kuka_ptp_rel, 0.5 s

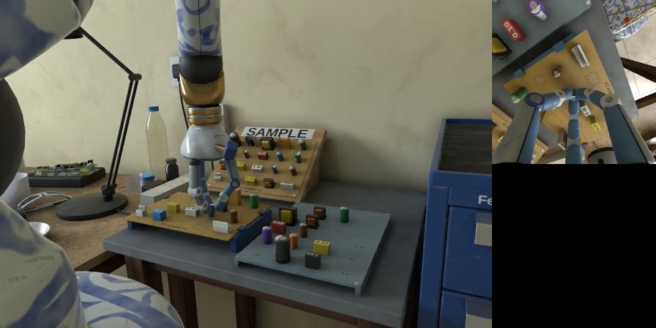R joints 6 39 30 103 -26 46 -83, 506 133 43, -1 0 -100, -50 87 0, 8, tips 0 -12 146, 10 6 146, -11 6 146. Torso joints 511. Base. Camera -13 -245 277, 84 49 -24, 49 -87 -5

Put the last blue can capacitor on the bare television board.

PTP_REL {A1 0.17, A2 -0.34, A3 0.21, A4 -0.11, A5 0.24, A6 0.44, A7 -0.22}
GRIP(0.0)
